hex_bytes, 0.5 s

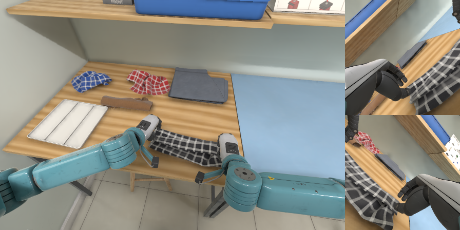R 169 488 268, 9 93 35, 21 -36 91, 17, tips 15 31 124, 21 63 125, 4 63 125. L -64 486 341, 10 93 35, -30 37 -88, 17, tips 15 -31 124, 21 -63 125, 4 -62 125. Base. Head 9 49. Camera 1332, 0 75 66, 100 0 0

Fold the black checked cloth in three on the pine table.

94790380EB3882A766D3F8008008008008008008008008009196F48194B984F924D3C800800800800800800800800800800800800800800
